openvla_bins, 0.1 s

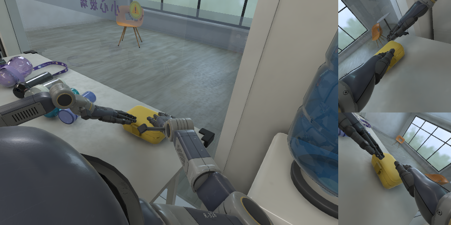R -41 97 822, -21 65 73, -11 -76 64, 28, tips 56 104 74, 26 140 101, 5 153 102, -17 145 98, -40 123 85. L -215 83 811, 10 84 53, -78 40 -49, 28, tips 55 -104 74, 27 -141 100, 5 -153 102, -18 -145 98, -40 -123 85. Camera 616, 8 -83 -55

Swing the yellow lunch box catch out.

126 131 133 129 125 127 75 128 128 128 128 128 128 128 128 128 128 128 128 128 128 128 130 134 131 128 130 128 74 128 128 128 128 128 128 128 128 128 128 128 128 128 128 128
